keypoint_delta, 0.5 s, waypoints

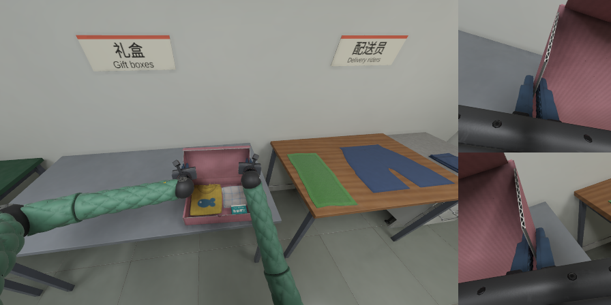R 111 574 646, 6 29 96, 100 1 -7, 7. L -235 575 604, -21 29 93, 97 -2 23, 7. Base. Camera 820, 0 62 78, 100 0 0

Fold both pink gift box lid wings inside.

R495505491505501501513501498 L507504493497500501489501497 B500500500
